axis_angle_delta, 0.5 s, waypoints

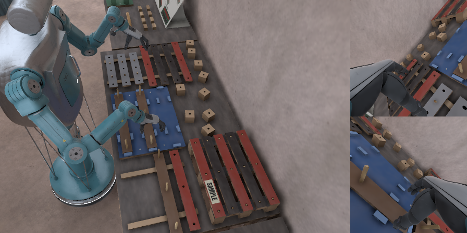R 503 -150 90, 0 -2 -100, 98 20 0, 82, tips 15 -2 125, 21 95 126, 4 96 126. L 415 320 230, 0 0 -100, -100 0 0, 96, tips 15 12 123, 21 -106 124, 4 -106 125. Base. Camera 527 -988 1245, 7 62 -78, 100 -5 5

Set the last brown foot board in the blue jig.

right position: 4.8 -19.3 2.4; rotation: 0.95 0.10 -0.30 0.8; gripper: 8.2; thumb: 0.0 0.0 0.0; index: 0.0 0.0 0.0; middle: 0.0 0.0 0.0
left position: 0.0 0.0 0.0; rotation: 0.86 0.00 0.51 0.1
base: 0.0 0.0 0.0
